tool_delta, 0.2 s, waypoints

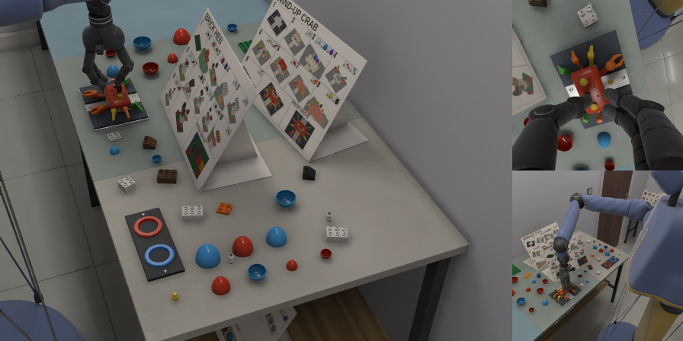R -394 1116 1658, 1 100 0, -100 1 3, 18, tips 0 -21 176, 15 19 178, -15 20 178. Base. Camera 1999, 1 66 75, 100 -1 0

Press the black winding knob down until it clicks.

R500500502499499500499t500500500i500501500m500501500 B500500500
